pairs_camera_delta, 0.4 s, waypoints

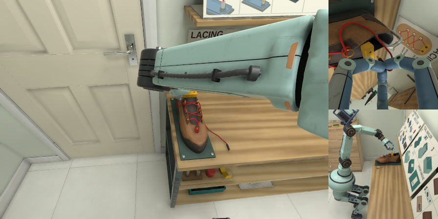R 83 -92 532, 40 -5 92, 31 -93 -19, 1, tips 0 -5 130, 10 4 133, -10 3 133. Base. Head -5 46. Camera 1305, 0 -70 -72

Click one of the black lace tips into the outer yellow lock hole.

position x=+2 y=+0 z=+0 rotation rx=+0.1 ry=+0.1 rz=+0.0 grip=-1 thumb thumb_x=+0 thumb_y=+5 thumb_z=-3 index index_x=-13 index_y=-6 index_z=-11 middle middle_x=+14 middle_y=-6 middle_z=-11 | base forward=+0 left=+0 turn_left=+0.0 | head pan=-0.1 tilt=+0.0
